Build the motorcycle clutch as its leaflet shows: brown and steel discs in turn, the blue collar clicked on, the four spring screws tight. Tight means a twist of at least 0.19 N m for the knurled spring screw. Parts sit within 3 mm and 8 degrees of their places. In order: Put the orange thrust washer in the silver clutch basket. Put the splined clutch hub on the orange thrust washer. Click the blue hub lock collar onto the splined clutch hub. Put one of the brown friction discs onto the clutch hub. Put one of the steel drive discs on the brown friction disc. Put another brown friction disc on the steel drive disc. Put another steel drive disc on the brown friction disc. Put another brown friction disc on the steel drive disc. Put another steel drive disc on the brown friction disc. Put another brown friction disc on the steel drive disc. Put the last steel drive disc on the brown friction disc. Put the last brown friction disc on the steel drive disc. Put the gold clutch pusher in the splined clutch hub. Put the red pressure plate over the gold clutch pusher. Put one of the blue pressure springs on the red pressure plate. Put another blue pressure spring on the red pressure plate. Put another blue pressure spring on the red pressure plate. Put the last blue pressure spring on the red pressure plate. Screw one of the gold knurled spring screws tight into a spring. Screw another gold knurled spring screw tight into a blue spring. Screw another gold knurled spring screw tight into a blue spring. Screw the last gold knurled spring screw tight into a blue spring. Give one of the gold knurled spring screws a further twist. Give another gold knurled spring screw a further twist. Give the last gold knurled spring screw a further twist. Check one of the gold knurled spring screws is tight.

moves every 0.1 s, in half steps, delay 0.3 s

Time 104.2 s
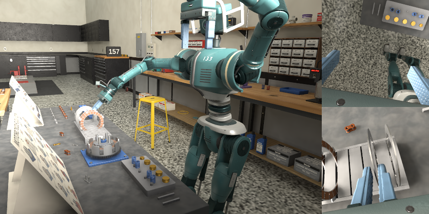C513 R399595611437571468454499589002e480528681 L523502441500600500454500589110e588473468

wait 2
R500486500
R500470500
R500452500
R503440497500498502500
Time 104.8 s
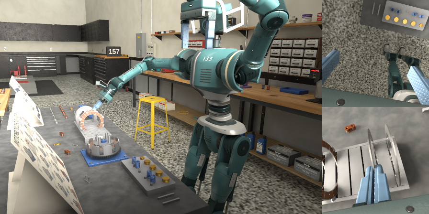C513 R399594611438571468454499589001e480528681 L523502441500600500454500589110e588473468

R511426485504490507500
R522420469509480514500
R532414450515472521500
R542414433518468525500e499478496
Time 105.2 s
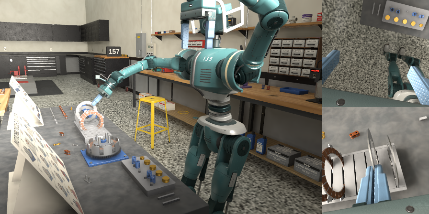C513 R400579609437570466450496586001e482526683 L523502441500600500454500589110e588473468

R550422419519466529500
R552434411520464533500
R554452404522462534500
R555466398522464536500
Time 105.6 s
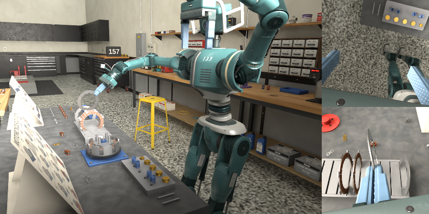C513 R408564596433564461435477573001e482522683 L523502441500600500454500589110e588473468

R555484396523466538500
R554498394523466538500e453488435
R552512394523466540500e452494423
R550522395523468540500e453504416
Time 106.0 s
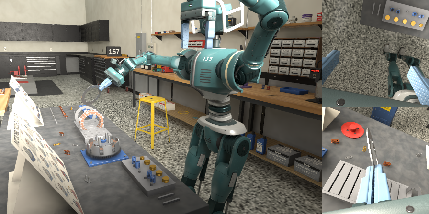C513 R420556575430553453429449548001e475520674 L523502441500600500454500589110e588473468

R549538397526470541500e454516406
R543542400524472542500e461522398
R544552402524474542500e467528390
R542558405522478542500e475536387
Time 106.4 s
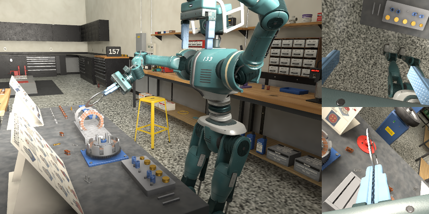C513 R432562550428540443442420517001e464520656 L523502441500600500454500589110e588473468

R539564407521480540500e487542386
R536568414521482538500e496544390
R531564426518486533500e504544407
R525560439514488526500e509540422
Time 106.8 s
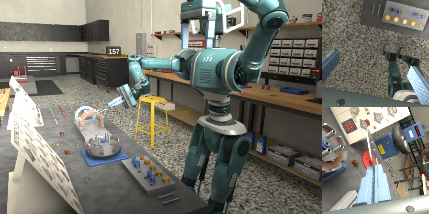C513 R440575529428528437468405495001e459528632 L523502441500600500454500589110e588473468

R513546464507494515500
R505530487
R502516498
R498504500500500500500
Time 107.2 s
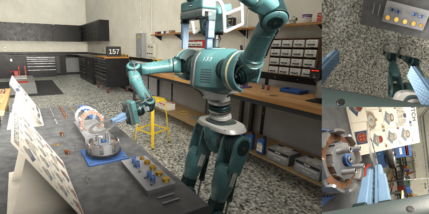C513 R444586519428522434484402485001e460536616 L523502441500600500454500589110e588473468

hold
hold
hold
hold
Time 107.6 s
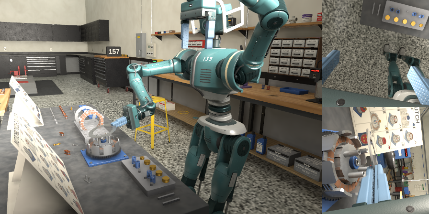C513 R444588518428522434484402485001e461537615 L523502441500600500454500589110e588473468

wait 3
R498506500
R498516498
R500532498
R502540498
R502538500e506518488
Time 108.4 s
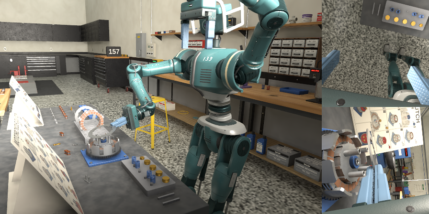C513 R444589518428522434484402485001e461538615 L523502441500600500454500589110e588473468

R502528500e505512487
R500520500e503510495
R500514500e502508500
Re502504498
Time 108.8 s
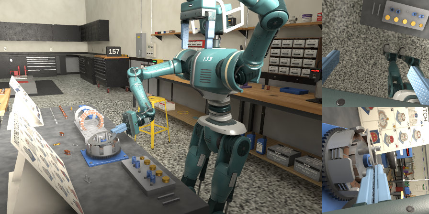C513 R444597518428522434484402485001e462543613 L523502441500600500454500589110e588473468

R500500500
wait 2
R500498500502500500514
R500500500502500500512
R500500500
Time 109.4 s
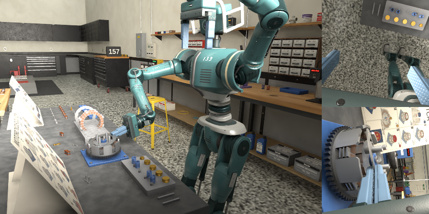C513 R444599518428522434484402485001e462544612 L523502441500600500454500589110e588473468

hold
R505498505
R513496513
R520494518
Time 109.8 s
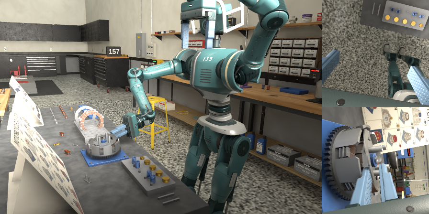C513 R444599518428523434484403484013e462543612 L523502441500600500454500589110e588473468

R521492520
R518494515
R508498506
hold
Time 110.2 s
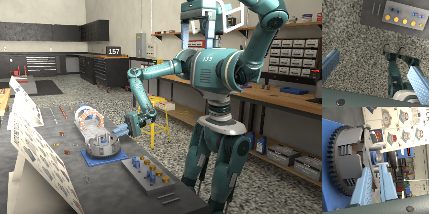C513 R448597521428523434484403484013e462543615 L523502441500600500454500589110e588473468

hold
hold
R506492509498502498500
R509484521497502495500
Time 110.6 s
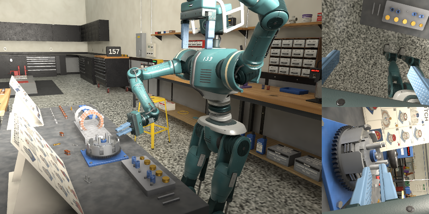C513 R449597522428523434484403484013e462543615 L523502441500600500454500589110e588473468

R497476544489508480500
R483472563480516466509e490480574
R477476573476520456500e494480585
R476480569476522456500e500482582
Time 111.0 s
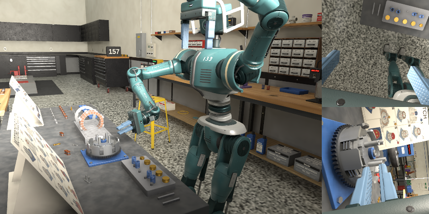C513 R449594527428525435477403488013e461542621 L523502441500600500454500589110e588473468

R473482563474524457500e505486577
R473484561474526457500e508486574
R472488559476528458500
R472488559476528458500
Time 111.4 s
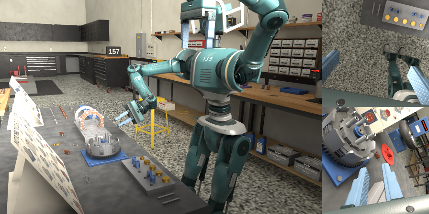C513 R444590542428537442448415511022e460538638 L523502441500600500454500589110e588473468

R474490557477528460500
R472490558475532462500
R472492558475534462500e518484551
R470494560477534462500
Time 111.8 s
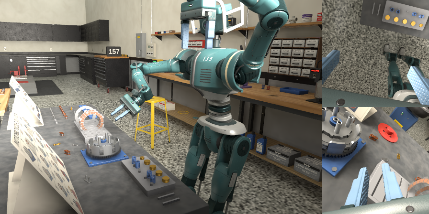C513 R439587554430549449430439537022e464536652 L523502441500600500454500589110e588473468

R468492560478536464500
R467494563478536466500
R463496566478538466500
R461496566478540468500
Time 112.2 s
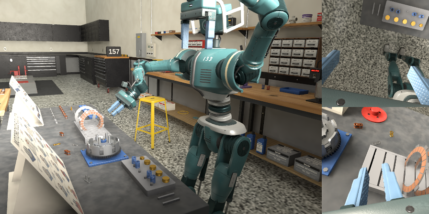C513 R432585567432560457431468564022e468533663 L523502441500600500454500589110e588473468

R458502559482536473500
R459510546487528478500
R468516523493516487500
R478518503
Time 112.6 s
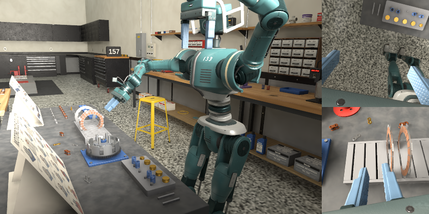C513 R424585581436569465447494585022e473532672 L523502441500600500454500589110e588473468

R488512494
Re497496497
hold
hold
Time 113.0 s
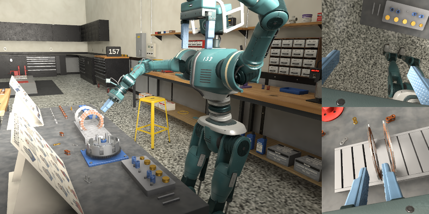C513 R419588583438572468453500588022e473532672 L523502441500600500454500589110e588473468

hold
hold
hold
R502500498
hold
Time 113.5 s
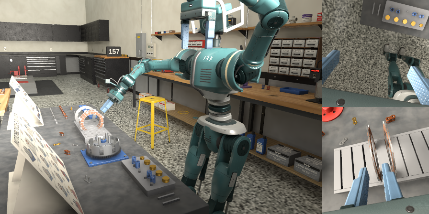C513 R419588583438571468453499588022e473532672 L523502441500600500454500589110e588473468

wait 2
R496506499
R491512496
R486518491
R481522490
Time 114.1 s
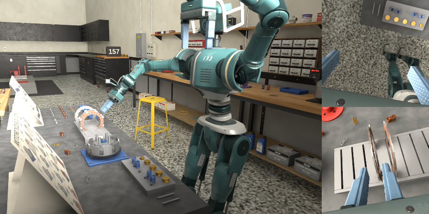C513 R419588583438571468453499588022e473532671 L523502441500600500454500589110e588473468

R484520491
R488514492
R493506497
hold
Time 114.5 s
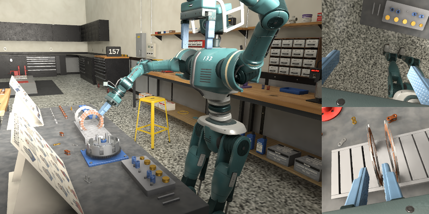C513 R416592581438572468453499588022e471534668 L523502441500600500454500589110e588473468

hold
R500500500500500500478
hold
hold
hold
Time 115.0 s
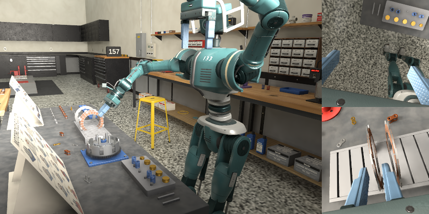C513 R415593580438571468453499588022e470534667 L523502441500600500454500589110e588473468

hold
hold
hold
hold
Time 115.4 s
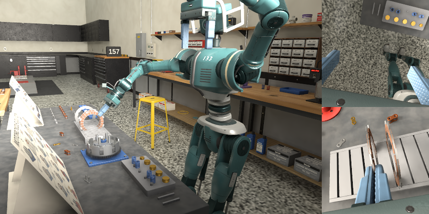C513 R415593580438571468453499588003e470534667 L523502441500600500454500589110e588473468

R500486500
R500472500
R500452500
R503442493501498504500
R514444470509486514500e491480488
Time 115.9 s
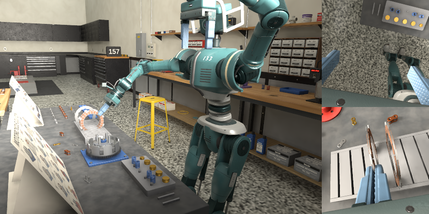C513 R415590580438572468453499588002e471533668 L523502441500600500454500589110e588473468

R528458441518474525500e478480464
R536472422523470532500e471494445
R537484418526468535500e470502437 Le500500500
R538494422529466537500e472502430
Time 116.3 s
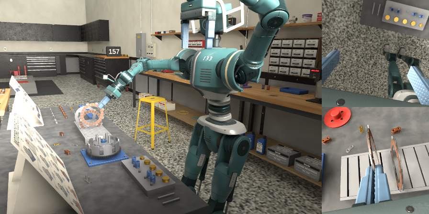C513 R418580574435568466445489583002e469529665 L523502441500600500454500589110e588473468

R537500426531468538500e474504430
R535500427531470538500e477504425
R535504429531472540500e480504420
R533504429531474540500e484502420
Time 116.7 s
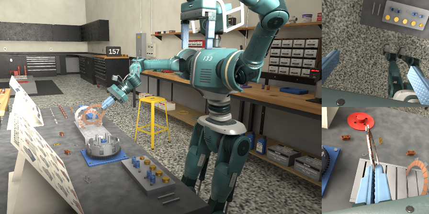C513 R426577557427557463435457563002e463529651 L523502441500600500454500589110e588473468

R536508431533474540500e489500414
R536512431533476540500e496504407
R535514429533478540500e501506403
R539518426536482541500e507506396
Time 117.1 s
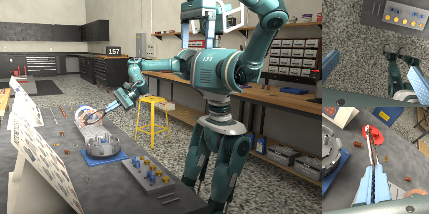C513 R434579540419542458444423531002e459530633 L523502441500600500454500589110e588473468

R539518426536484541500e517510392
R541520425535486537500e524512396
R538524430530488532500e529514408
R526524453519492520500
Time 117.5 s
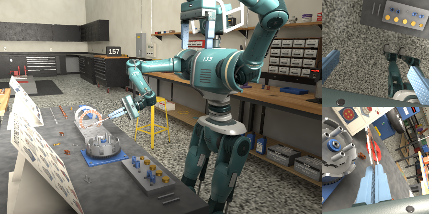C513 R441582526415529457465407506002e461531611 L523502441500600500454500589110e588473468

R512520479508496508500
R503514495
hold
R502500500500500500500
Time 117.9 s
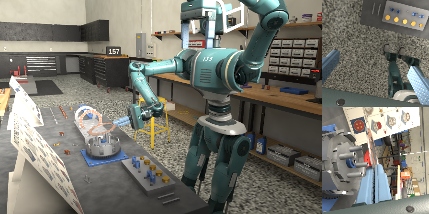C513 R446587516413522455481402489002e465535597 L523502441500600500454500589110e588473468

hold
R500500500
R500508500
R500518500500500502500
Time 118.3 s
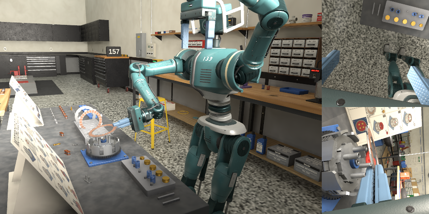C513 R446587516413522455481402489002e465535597 L523502441500600500454500589110e588473468

R500530500
R498538500
R498536500
R500528500
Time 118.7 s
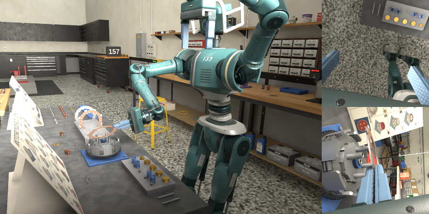C513 R446591516413521455482402489002e466538596 L523502441500600500454500589110e588473468

R502520500
R500512500
R500506500
R500502500
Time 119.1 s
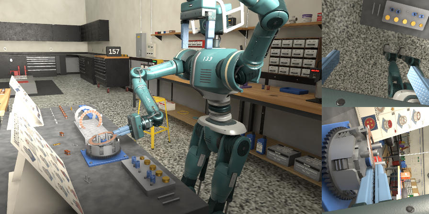C513 R446597516413521455482402489002e467542596 L523502441500600500454500589110e588473468

Re501496496
hold
hold
R500500500498500500514
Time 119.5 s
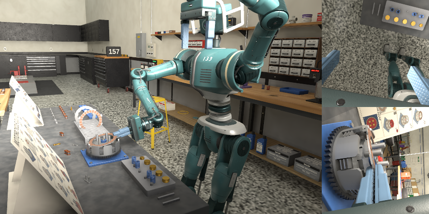C513 R446598516413521455482402489002e468542595 L523502441500600500454500589110e588473468

R500500500498500500511
R500500500500500500500
hold
R502498502
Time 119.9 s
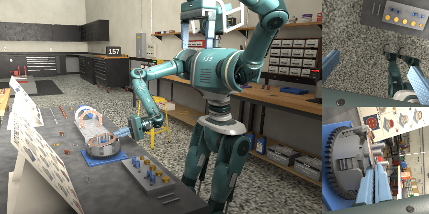C513 R446598516413521455482402490013e468542595 L523502441500600500454500589110e588473468

R510496506
R519494512
R525494513
R525494513
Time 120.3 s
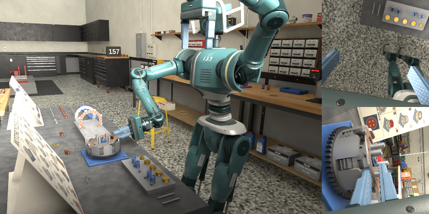C513 R448598517413521455482402489013e467542595 L523502441500600500454500589110e588473468

R516498509
hold
R500500500
hold
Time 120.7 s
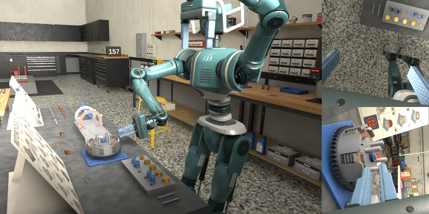C513 R452597519413521455482402490013e467542596 L523502441500600500454500589110e588473468

hold
R506494507
R505488521497500497500e491486514
R487484554489504486500e476482550
R465486584479508478509e465478590
R451488603473510471500e465478620
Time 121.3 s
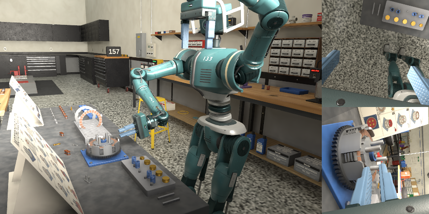C513 R453596520413521455481402490013e466541597 L523502441500600500454500589110e588473468

R446488608470512466500e473472637
R445488613467516462500e487472644
R445490611465518461500e503476651
R443492611465522461500e519480647
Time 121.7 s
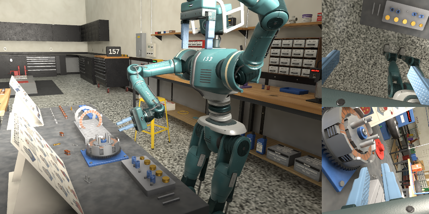C513 R445593538415530456464407506022e460536621 L523502441500600500454500589110e588473468

R441490614467524460500e535480646
R443490611467524460500e546476633
R443492611466526458500e556476623
R444492609467528460500e560480605
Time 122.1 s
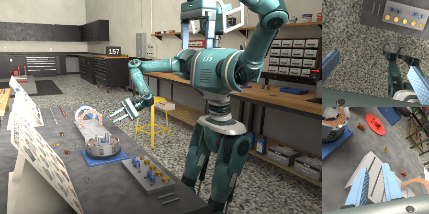C513 R434591562419543459443426535022e463531653 L523502441500600500454500589110e588473468

R442490609469530462500
R441492612471532463500
R441492612474532465500
R439492610476530466500
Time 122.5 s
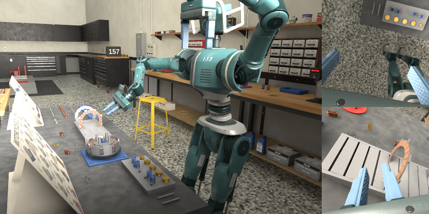C513 R422589586426556462435457563022e476527676 L523502441500600500454500589110e588473468

R440492606477528470500
R448494589483524477500
R456500571488518482500
R467510536493510489500
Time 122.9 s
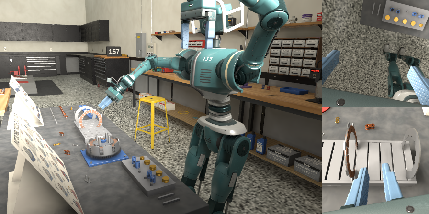C513 R409587610434567466445487582022e487526687 L523502441500600500454500589110e588473468

R477516507
R490512494
R497506497
hold
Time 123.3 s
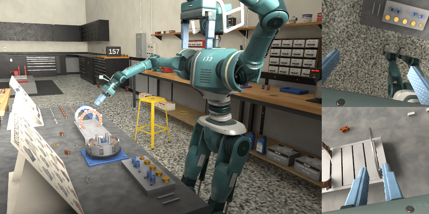C513 R400588622438571468453500589022e487526687 L523502441500600500454500589110e588473468

hold
R497504497e494494493
R492510494e489494488
R485518489e482498484
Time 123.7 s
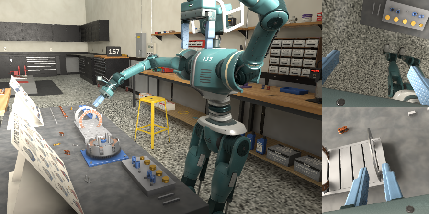C513 R399589621438571468454499589022e486526687 L523502441500600500454500589110e588473468

R481524488e479500480
R484522491e482498482
R488514492
R495506495
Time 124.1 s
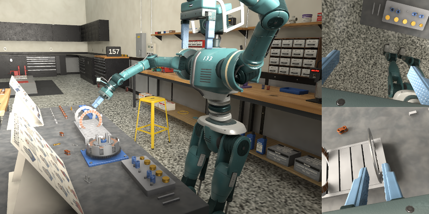C513 R397592619438571468454499589022e483525683 L523502441500600500454500589110e588473468

hold
hold
R500500500498500500478
hold
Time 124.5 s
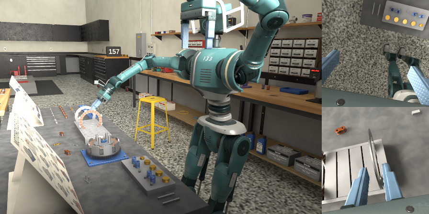C513 R395595618438571468454499589022e481525681 L523502441500600500454500589110e588473468

hold
hold
hold
hold
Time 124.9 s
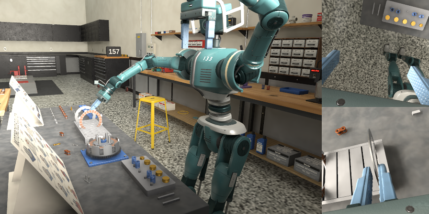C513 R395595618438571467454500589003e481525682 L523502441500600500454500589110e588473468

R500486500
R500470500
R500452500
R501440496502498502500
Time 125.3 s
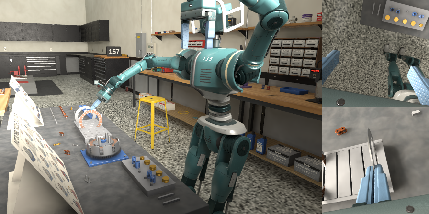C513 R395594618438571468454500589001e481525682 L523502441500600500454500589110e588473468

R502432471506490509500
R506430443509480514500
R512430417513472522500
R517432404516468525500e478476474
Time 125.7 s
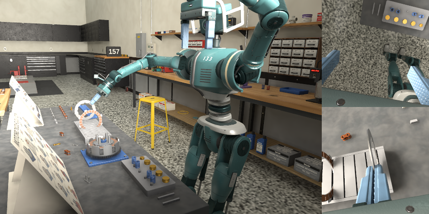C513 R395582616437570467451497587001e483523683 L523502441500600500454500589110e588473468

R525440394519466529500
R531450393522464532500
R539462389522464534500
R545474388522464536500
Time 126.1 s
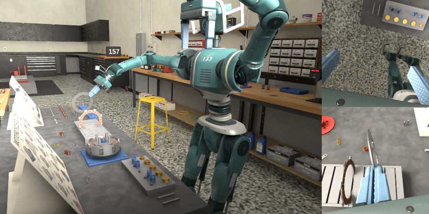C513 R399568596434563460435477573001e478519678 L523502441500600500454500589110e588473468

R549486389523464538500e465486446
R553496390523466540500
R557504395523468540500
R560514394524468542500
